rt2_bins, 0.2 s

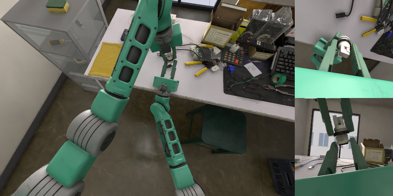R 624 -11 122, 82 0 58, -20 -93 29, 31. L 613 -4 140, 14 -31 -94, 23 -91 34, 33. Base. Camera 254 13 548, 35 8 -93, 23 -97 0

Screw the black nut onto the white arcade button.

0 128 128 128 128 128 128 255 128 128 128 145 105 47 194 128 128 128
